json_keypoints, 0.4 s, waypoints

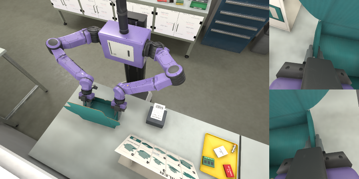R 557 -93 69, 57 5 -82, 9 -100 0, 13. L 537 141 67, 56 5 -82, 9 -100 0, 13. Base. Camera 774 388 958, -47 -21 -86, -38 93 -2
{"right": {"points": [488.6, -98.7, 167.0, 555.4, -76.2, 68.5, 558.5, -109.3, 68.6]}, "left": {"points": [468.9, 135.6, 165.8, 538.1, 124.9, 66.9, 535.1, 158.0, 66.8]}, "base": [0.0, 0.0, 0.000]}

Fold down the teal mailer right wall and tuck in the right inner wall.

{"right": {"points": [503.0, -80.4, 166.5, 570.1, -60.0, 68.4, 572.9, -83.7, 68.3]}, "left": {"points": [477.3, 153.2, 165.2, 547.4, 149.5, 67.1, 544.6, 172.9, 67.1]}}
